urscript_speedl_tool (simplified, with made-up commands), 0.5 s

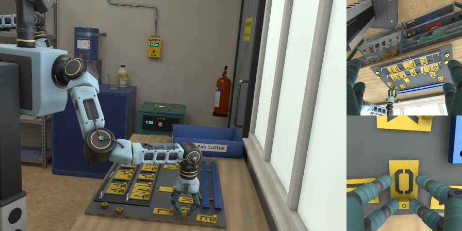R 88 618 1159, 1 100 10, 99 0 -12, 30, tips 19 -23 131, 19 23 131, -19 13 129, -19 -14 129. L -547 207 1594, 30 94 -15, 44 1 90, 112, tips 19 66 131, 19 -66 131, -19 -66 131, -19 66 131. Base. Camera 652, 2 23 97, 100 -7 0

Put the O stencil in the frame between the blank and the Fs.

right: speedl(in_tool([0.116, -0.153, -0.080, 0.08, 0.00, -0.88]), a=5)
right: rq_move(185)
right: set_thumb([0.000, 0.000, 0.000])
right: set_index([0.000, 0.000, 0.000])
right: set_middle([0.000, 0.000, 0.000])
right: set_ring([0.000, 0.000, 0.000])
left: speedl(in_tool([0.000, 0.000, 0.000, 0.00, 0.00, 0.00]), a=5)
left: rq_move(0)
left: set_thumb([0.000, 0.000, 0.000])
left: set_index([0.000, 0.000, 0.000])
left: set_middle([0.000, 0.000, 0.000])
left: set_ring([0.000, 0.000, 0.000])
set_base([0.000, 0.000, 0.000])
